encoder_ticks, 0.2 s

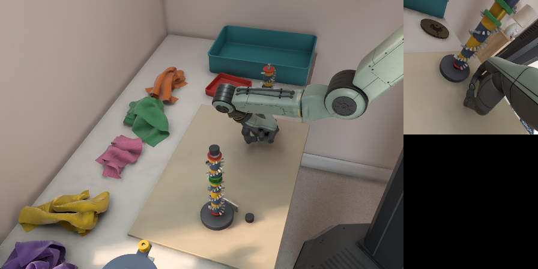R joints 55 25 55 -23 -109 141, 263 -420 27, 0 -1 -100, -96 30 0, 5, tips 23 41 128, 24 77 129, 8 53 78, -13 50 70. Torso joints 755. Camera 879 333 960, -34 -65 -68, -86 50 -5
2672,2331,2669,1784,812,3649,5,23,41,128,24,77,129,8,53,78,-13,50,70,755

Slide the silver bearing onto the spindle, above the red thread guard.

2658,2273,2793,1734,793,3559,0,25,55,121,26,63,123,8,54,76,-13,50,68,755
